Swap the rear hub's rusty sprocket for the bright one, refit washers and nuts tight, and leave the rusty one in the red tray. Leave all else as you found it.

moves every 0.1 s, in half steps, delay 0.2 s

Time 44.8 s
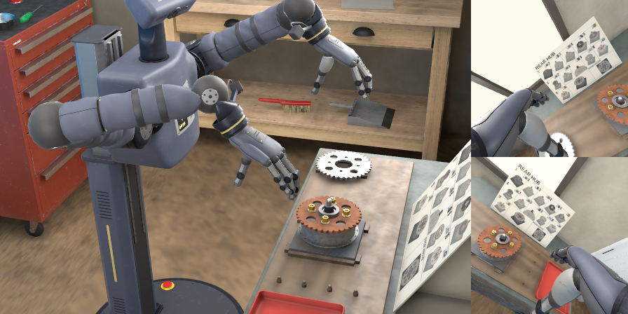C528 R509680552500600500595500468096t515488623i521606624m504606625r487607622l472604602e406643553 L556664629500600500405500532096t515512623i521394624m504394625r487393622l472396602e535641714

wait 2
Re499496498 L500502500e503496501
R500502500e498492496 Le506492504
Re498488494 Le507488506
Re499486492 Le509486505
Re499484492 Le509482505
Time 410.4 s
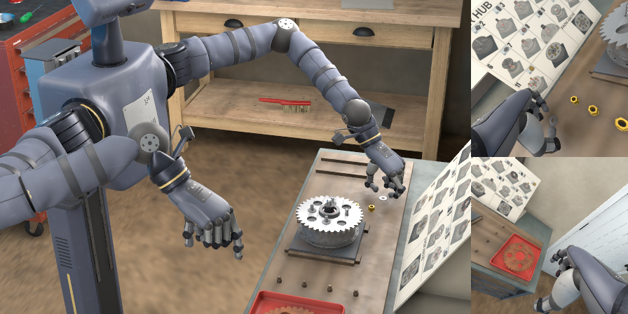C528 R484680502500600500591500458056t515499625i515595626m506544574r490540565l478539559e387649485 L586735627500600500427500568018t517476607i517431608m507456574r490459566l478461560e527653703

L500514500
L500514500
L500510500
hold
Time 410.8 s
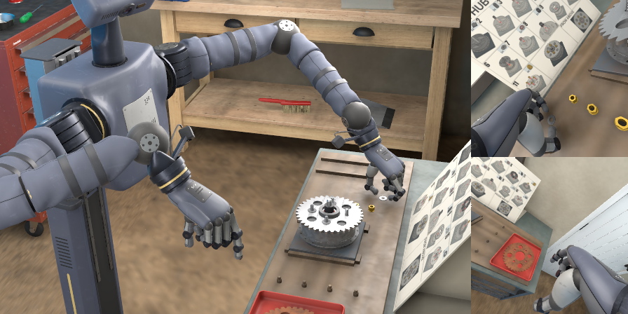C528 R484680502500600500591500458056t515499625i515595626m506544574r490540565l478539559e387649485 L586738627500600500427500568018t517476607i517431608m507456574r490459566l478461560e527654702

hold
Lt500495499i500505500
hold
Lt500495500
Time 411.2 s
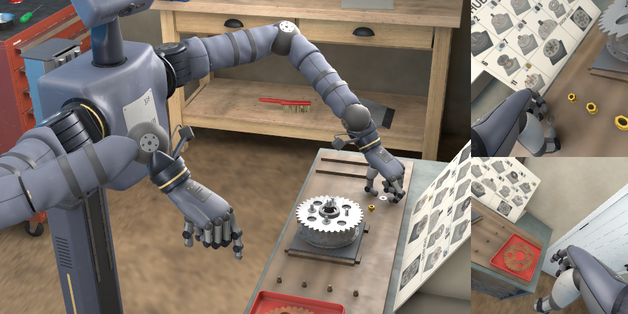C528 R484680502500600500591500458056t515499625i515595626m506544574r490540565l478539559e387649485 L586738627501600500427500568017t517476607i517431608m507456574r490459566l478461560e527654702

Li500505500
hold
Lt500498500i500505500
Lt500497500i500505500
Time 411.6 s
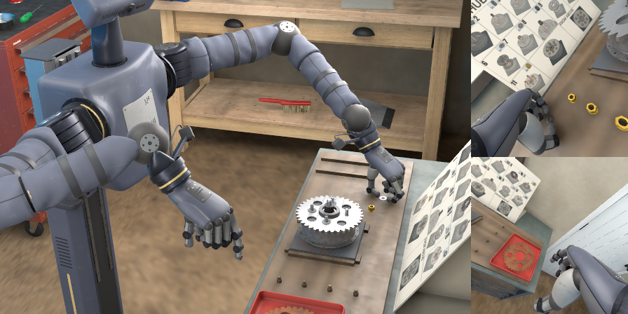C528 R484680502500600500591500458056t515499625i515595626m506544574r490540565l478539559e387649485 L586738627500600500427500568009t517471607i518438608m507456574r490459566l478461560e527654702

hold
Lt500497500i500505501
Lt501499499i501502499
Lt501495497i501505497m500500497r500500497l501500498
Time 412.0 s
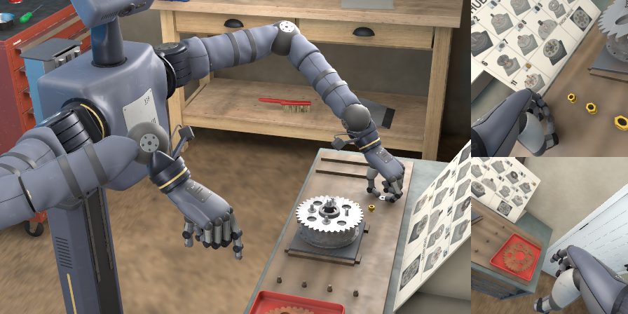C528 R484680502500600500591500458056t515499625i515595626m506544574r490540565l478539559e387649485 L586738627501600500427500568006t517469607i518440609m507456574r490459566l478461560e527654702

Lt501492495i501507495
Li501507496m500500497r500500497l501500497
Lt500493496m500500497r500500497l501500497
Lm500500497r500500497
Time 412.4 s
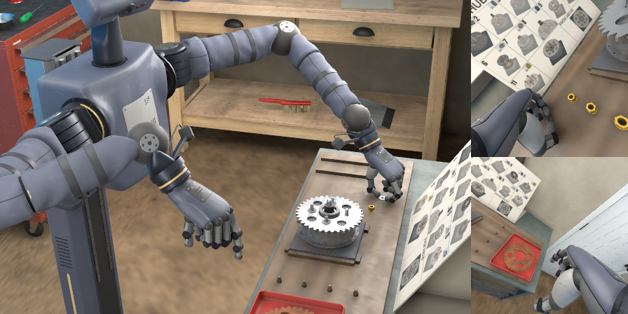C528 R484680502500600500591500458056t515499625i515595626m506544574r490540565l478539559e387649485 L586738627500600500427500569006t518469607i518440608m507456571r490459563l479461557e527654702

Lm500500497r500500497l500500498
Lm500500497r500500497l500500498
hold
L500500500m500500497r500499497l500499498
L500494500
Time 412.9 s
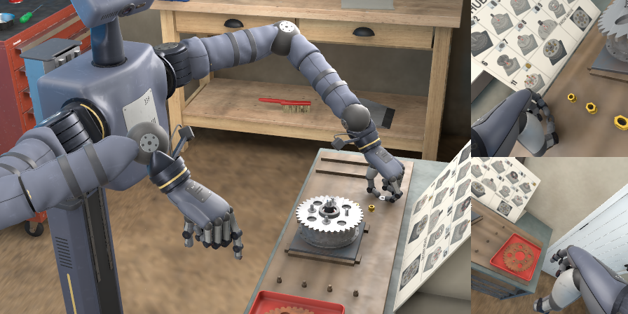C528 R484680502500600500591500458056t515499625i515595626m506544574r490540565l478539559e387649485 L586738627500600500427500569006t518469607i518440608m507456567r490460559l479461554e527654702

L500488500m500500497l500499498
L500478500
L499468498500502500500t500494496m500499498r499499499l500499499
L493456490500508500500
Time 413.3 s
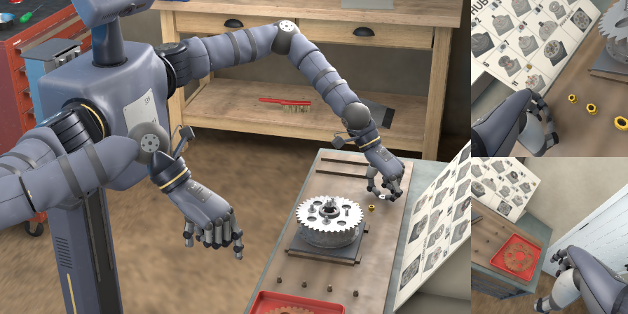C528 R484680502500600500591500458056t515499625i515595626m506544574r490540565l478539559e387649485 L586736627500600500427500568006t518469607i518440608m507456564r490459557l479460552e527653703

L486448478500514500500
L475444463501520502500
L466444449501526502500
L458446437500530500500e507478480
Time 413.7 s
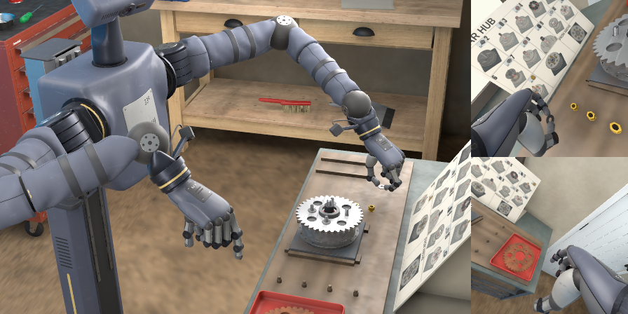C528 R484680502500600500591500458056t515499625i515595626m506544574r490540565l478539559e387649485 L583725623500600500434500575006t518469607i518439608m507455563r490458557l478459551e526650704

L456444432500534500500e509480475
L453444429500536500500e511484469
L453450429498538501500e513488464
L451460425498538501500e514490457
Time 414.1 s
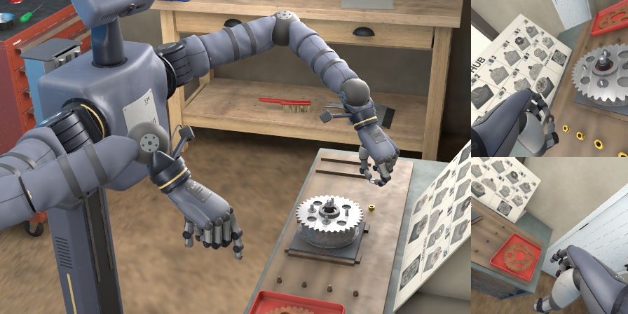C528 R484680502500600500591500458056t515499625i515595626m506544574r490540565l478539559e387650485 L573713608500600500455500589006t518469607i518439608m507455563r490458557l478459551e528646699

L449472422501536502500
L449484422501532502500
L452494427500526500500
L461508443500520500500
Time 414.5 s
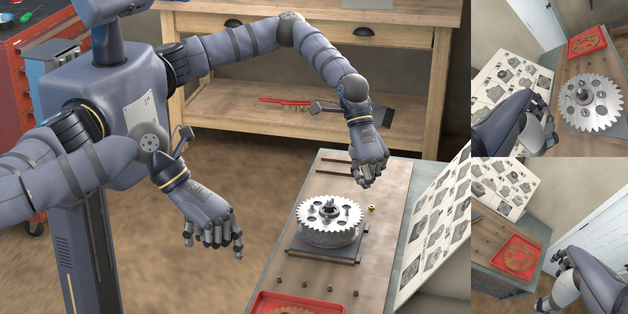C528 R484680502500600500591500458056t515499625i515595626m506544574r490540565l478539559e387650485 L563707591500600501480499598006t518469607i518439608m507455563r490458557l478459551e531645688

L473524462498516501500e509510464
L484532478498510501500e506514478
L493532490
L499524498500502500500
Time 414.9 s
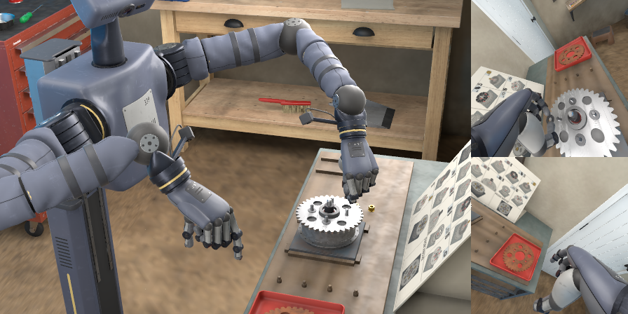C528 R484680502500600500591500458056t515499625i515595626m506544574r490540565l478539559e387650485 L556712582500600500493500600006t518469607i518439608m507455563r490458557l478459551e533647680

L500516500
hold
hold
hold
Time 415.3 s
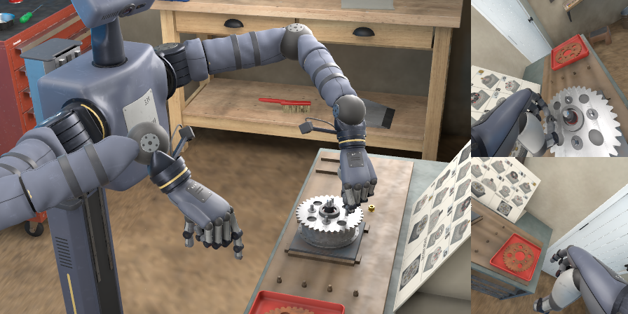C528 R484680502500600500591500458056t515499625i515595626m506544574r490540565l478539559e387650485 L556715581500600500494500600006t518469607i518439608m507455563r490458557l478459551e534649679

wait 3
L497504499
L497506499
L497510499
L500512500
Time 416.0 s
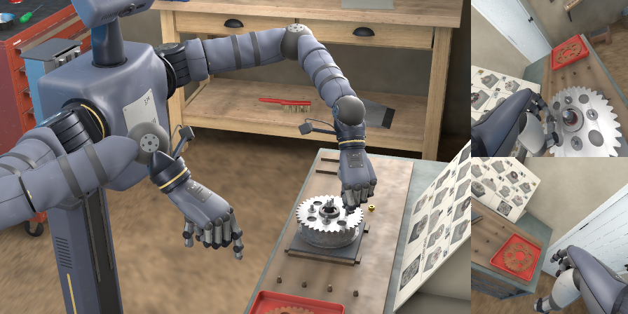C528 R484680502500600500591500458056t515499625i515595626m506544574r490540565l478539559e387650485 L556715581500600500494500600006t518469607i518439608m507455563r490458557l478459551e534649679

L500514500
L500514500
L500512500
L500508500
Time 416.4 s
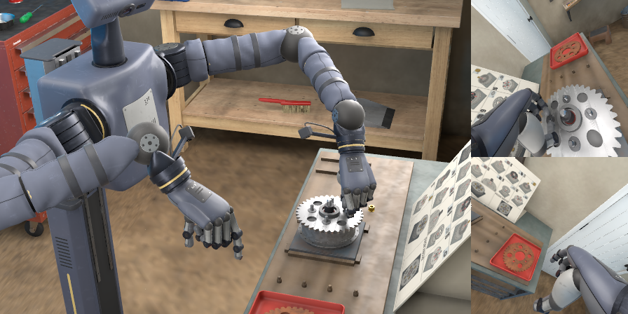C528 R484680502500600500591500458056t515499625i515595626m506544574r490540565l478539559e387650485 L556718581500600500494500600006t518469607i518439608m507455563r490458557l478459551e534651679

Lt499494497i502508496r500499499l500499500
hold
hold
Lt500497498i500504498
